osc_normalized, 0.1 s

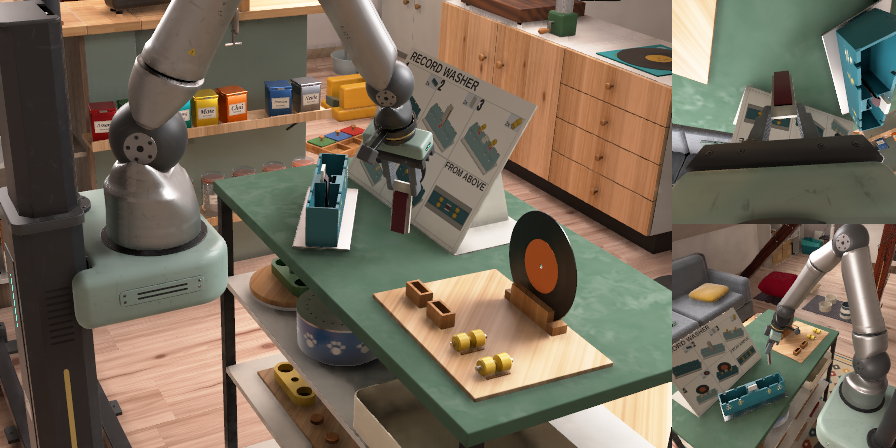R 483 -17 897, 31 24 -92, -55 84 3, 35. Base. Camera -353 -1351 1555, 42 80 -43, 89 -46 2

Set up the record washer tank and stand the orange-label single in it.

[-0.027, 0.101, 0.060, 0.022, 0.007, -0.170, 0.55, 0.000, 0.000, 0.000]
